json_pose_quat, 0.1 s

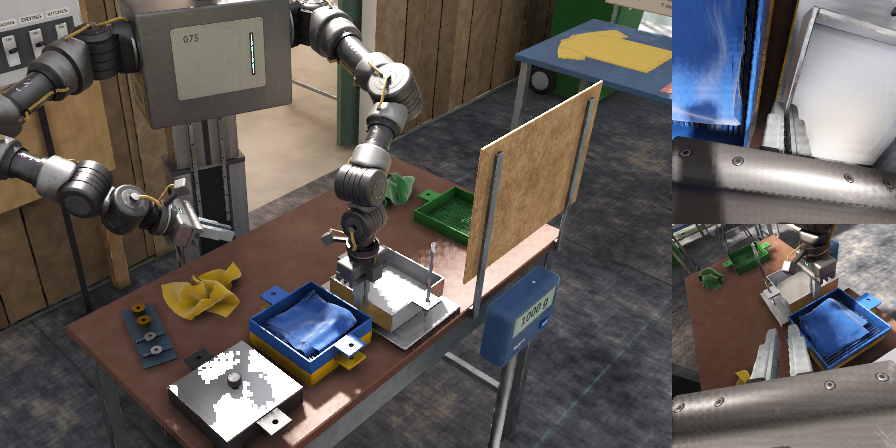R 492 -126 250, 4 88 -47, 100 -4 0, 12. L 595 133 62, 0 0 -100, -34 94 0, 4. Base. Camera 1642 -446 1049, -75 37 -55, 44 90 1
{"right": {"position": [0.492, -0.126, 0.250], "rotation": [0.355, -0.619, -0.595, -0.371], "gripper": 0.012}, "left": {"position": [0.595, 0.133, 0.062], "rotation": [0.001, 0.172, -0.985, 0.002], "gripper": 0.004}, "base": [0.000, 0.000, 0.000]}

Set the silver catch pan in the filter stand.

{"right": {"position": [0.492, -0.126, 0.251], "rotation": [0.354, -0.619, -0.595, -0.370]}, "left": {"position": [0.594, 0.133, 0.061], "rotation": [0.002, 0.172, -0.985, -0.005], "gripper": 0.000}}
